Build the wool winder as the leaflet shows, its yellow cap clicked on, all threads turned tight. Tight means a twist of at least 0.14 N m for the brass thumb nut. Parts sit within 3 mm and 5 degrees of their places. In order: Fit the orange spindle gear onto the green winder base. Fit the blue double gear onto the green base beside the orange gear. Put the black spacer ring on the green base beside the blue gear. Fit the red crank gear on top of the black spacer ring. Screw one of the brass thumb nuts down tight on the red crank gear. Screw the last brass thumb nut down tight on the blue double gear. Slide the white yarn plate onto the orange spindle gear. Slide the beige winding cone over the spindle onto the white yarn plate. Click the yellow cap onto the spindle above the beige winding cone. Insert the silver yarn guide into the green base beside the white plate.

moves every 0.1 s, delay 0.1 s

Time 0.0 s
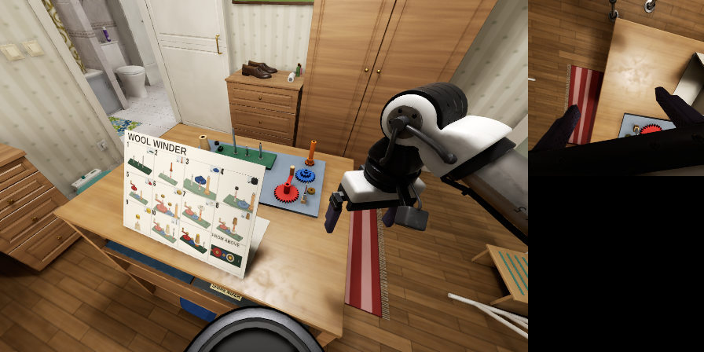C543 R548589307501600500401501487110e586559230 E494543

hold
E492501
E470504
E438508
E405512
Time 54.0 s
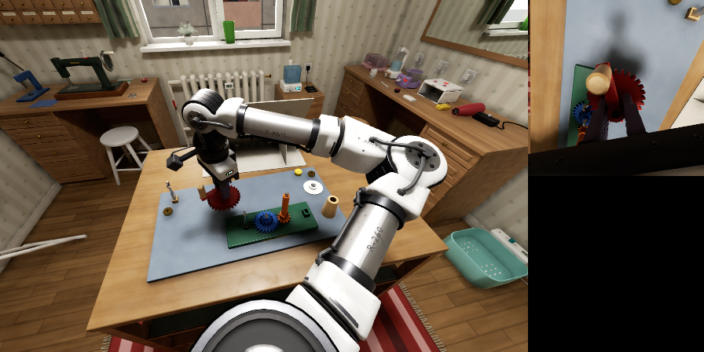C544 R478603335500600501444499583021e564558310 E500544

R531497481500530500500
R521506486500521500500
R511511492499511500500
R505508497499505500500
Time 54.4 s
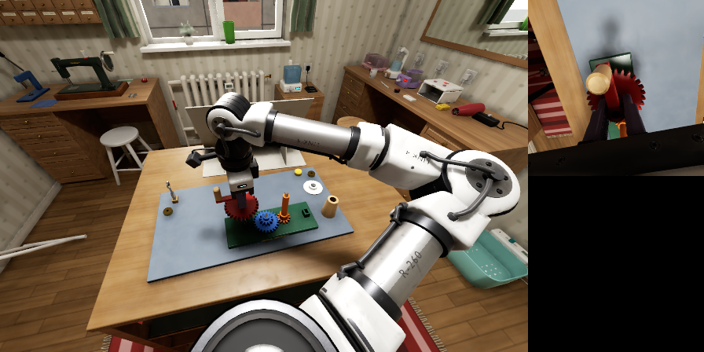C544 R487605329500600501473499596021e573557299 E500544

hold
R500500500
hold
hold
R500503500
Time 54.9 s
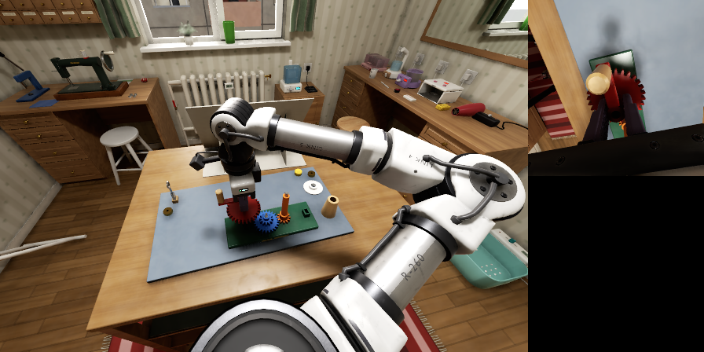C544 R488605328500600500475500597021e573557299 E500544

R500507500
R500509500
R500510500
R500516500
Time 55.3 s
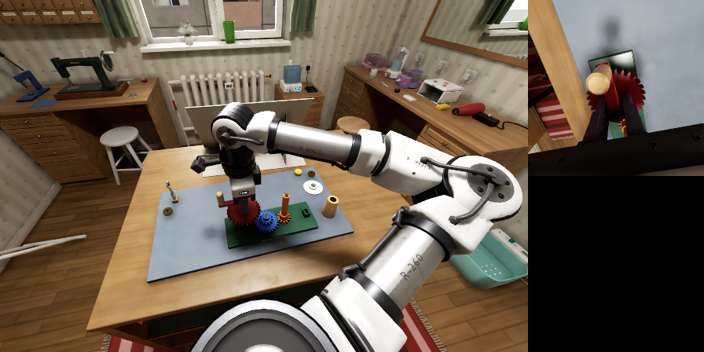C544 R488609328500600500475500597021e573559299 E500544

R500522500
R500527500
R499529500
R499522500
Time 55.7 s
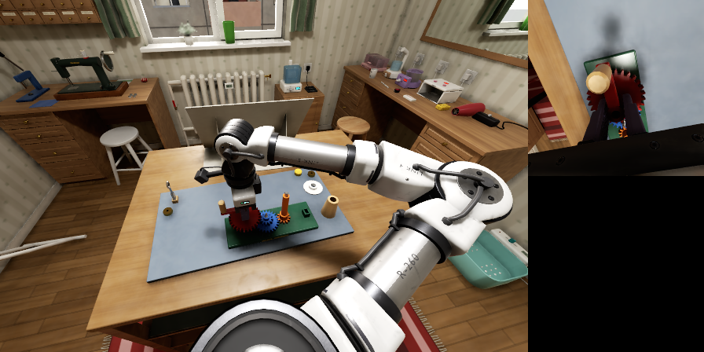C544 R488619328500600500475500597021e574564300 E500544

R499513500
R499506500
hold
hold
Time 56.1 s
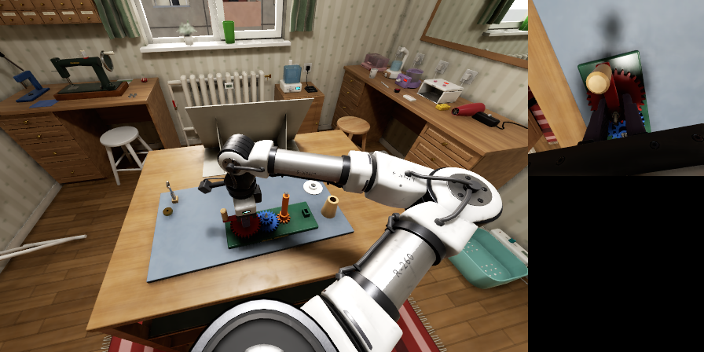C544 R488624328500600500475500597021e574566300 E500544

R500500500
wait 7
R500500500500500500510
hold
hold
hold
R500497500
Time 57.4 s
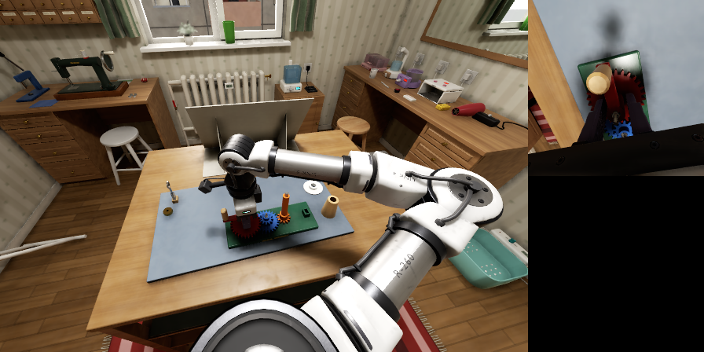C544 R488624328500600500475500597031e574566300 E500544

R500486500
R500473500
R499463500
R497461501500502500513
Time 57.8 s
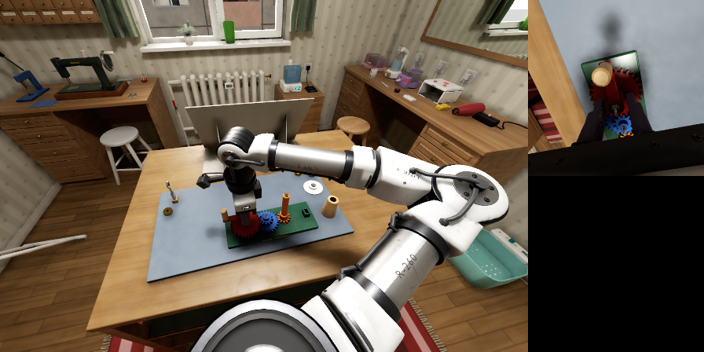C544 R488616328500600500475500597031e574561299 E500544

R489468503500508499500
R478478505500516500500
R464491509500526500500
R454501512500535500500e461490536
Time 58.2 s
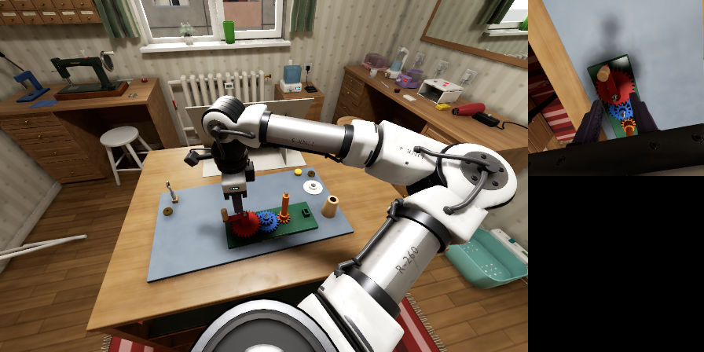C544 R481604330500600501492499600044e565551305 E500544

R449508512500538500500e457497539
R448514512500539500500e455506539
R448517513501540500500e453503534
R448520513501540500500e452510532
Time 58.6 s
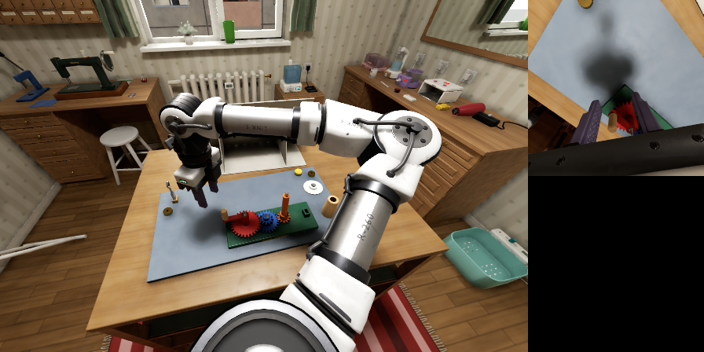C544 R459607335501600500547500588044e545551321 E500544

R448522513501539500500e451513529
R448525512501539500500e451510524
R451527512501538500500
R456527511501534501500
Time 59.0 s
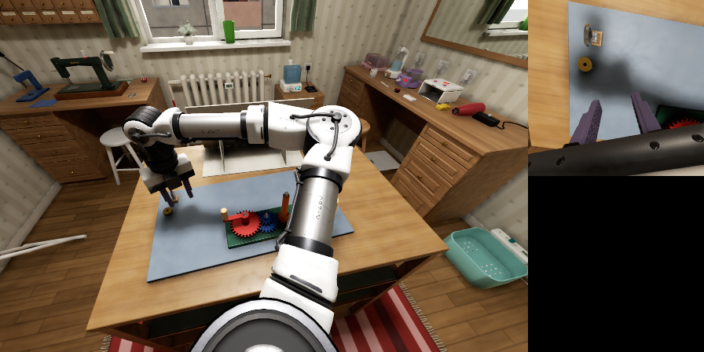C544 R437617340501600500588499548044e524555331 E500544

R468524508501524501500
R481518505501514500500
R492510503501507500500
hold
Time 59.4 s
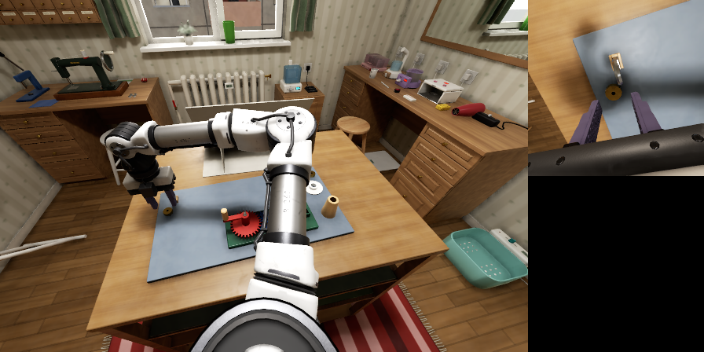C544 R424626342501600501598499518044e513558334 E500544

R501500500500500501500
hold
R500503500
R500512499
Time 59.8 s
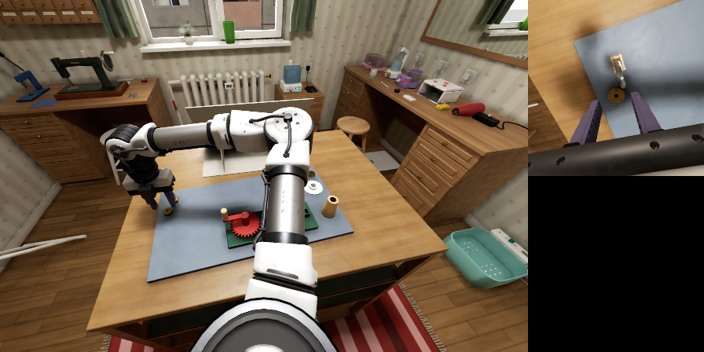C544 R424626342500600501599500517044e514558334 E500544

R501521498
R500521499
R500516500
R500508500
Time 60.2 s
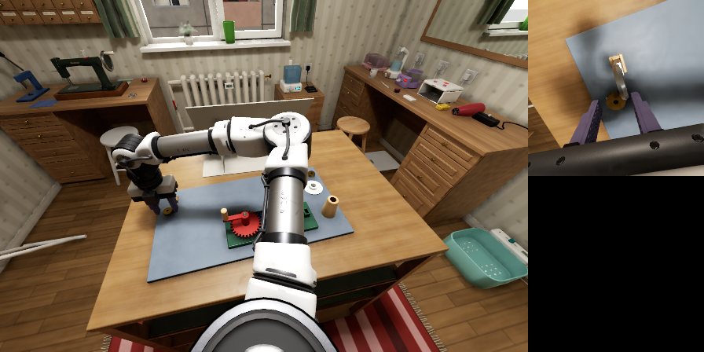C544 R424634342500600501598500517044e514562335 E500544

hold
hold
R500500500500500500460
R500500500500500500460
R500500500500500500460
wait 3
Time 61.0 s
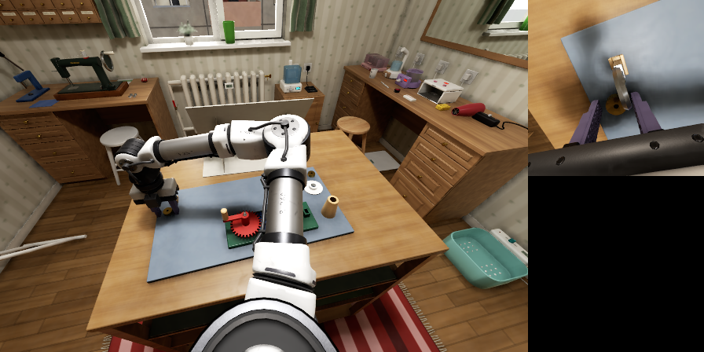C544 R424635342500600501598500517044e514562335 E500544

R500500500500500500460
hold
hold
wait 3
R507487498500493500500
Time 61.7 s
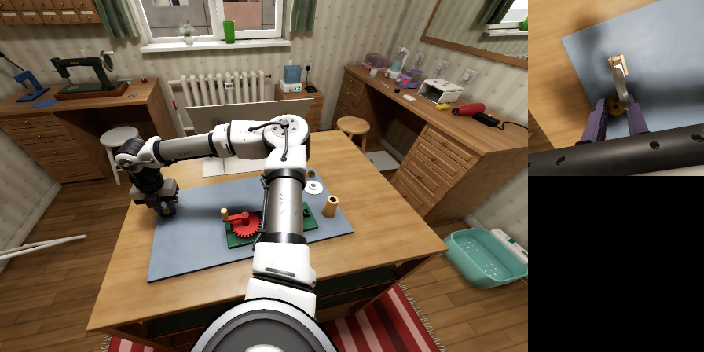C544 R424635342500600501598500517025e514562335 E500544

R516473496500485500500
R527467494500475500500
R536467492499467500500
R540469491499462500500
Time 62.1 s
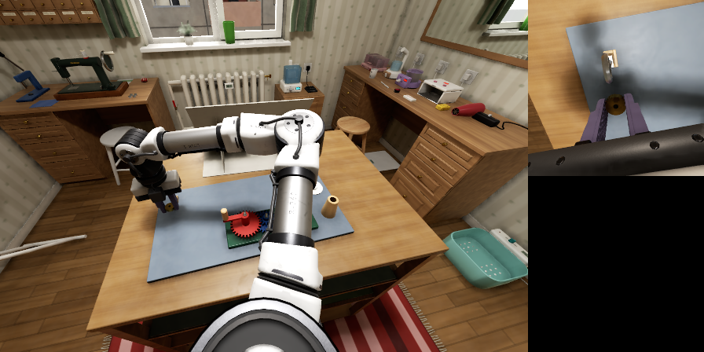C544 R433624340500600501590499544025e526557331 E500544

R540472491499461500500
R540475491499462499500e538503485
R540477490499462499500
R540479490500461500500
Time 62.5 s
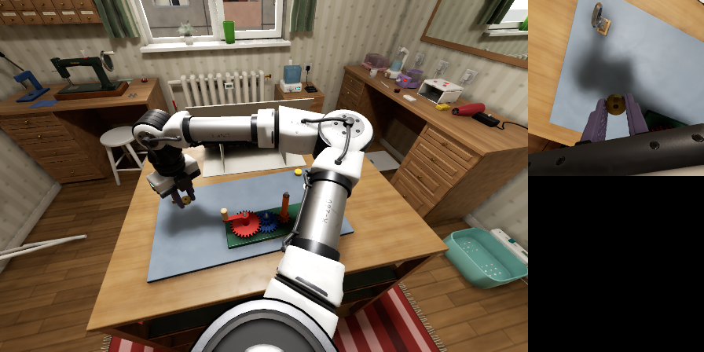C544 R451612336500600501551499586025e543557325 E500544

R540480490500461500500
R541483491499462499500
R541486491499462499500e534506476
R540490491499461500500e534503472
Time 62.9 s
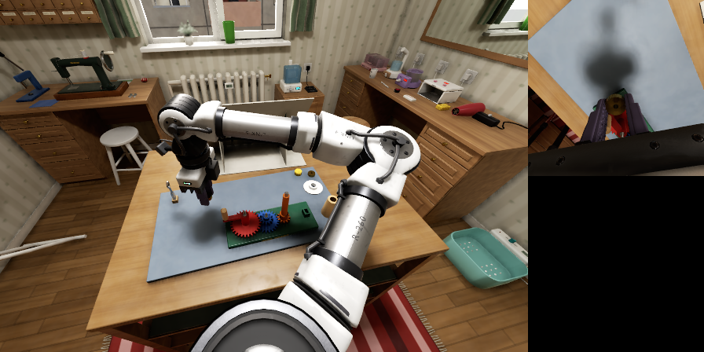C544 R468604333500600501496499600025e558560315 E500544

R539495490500462500500e533501469
R535504491500466500500e528503471
R529512493500472500500e523512477
R518518496499482500500
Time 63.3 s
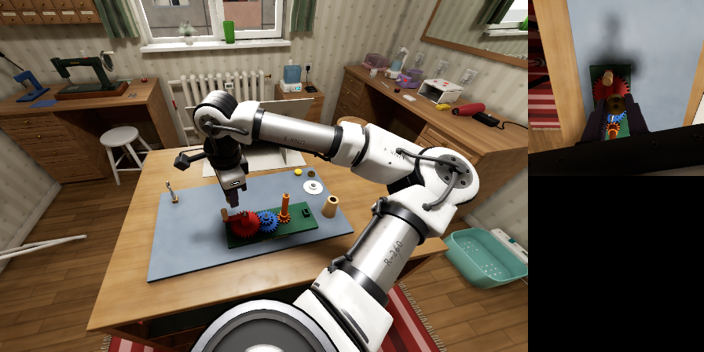C544 R484604329500600501446499584025e571563303 E500544

R509519498499491499500
R503512499500496499500
hold
hold
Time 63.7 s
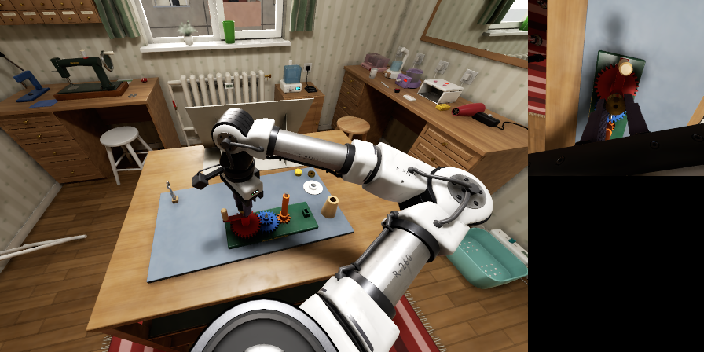C544 R488610328501600500435500576025e573567302 E500544

R500500501
hold
R500502501
R500504501
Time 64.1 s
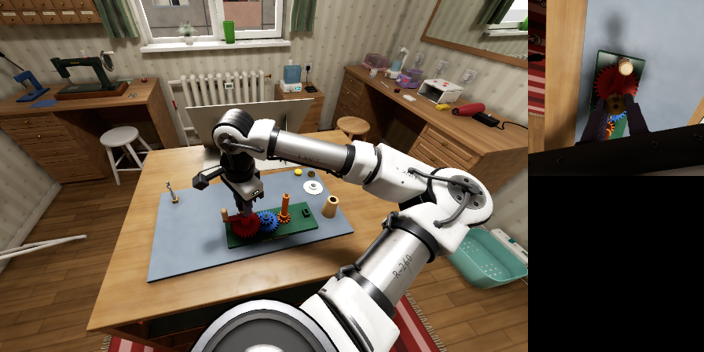C544 R488611328501600500435500576025e573567302 E500544

R500506500
R500506500
R500505500
R500505500
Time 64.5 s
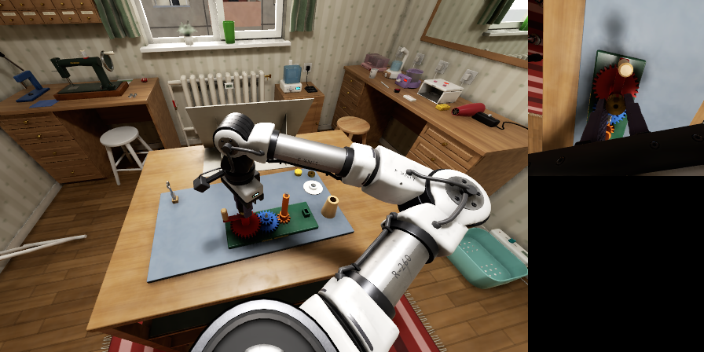C544 R488613329501600500436500576025e574568302 E500544

R500499500
R499498500
hold
hold
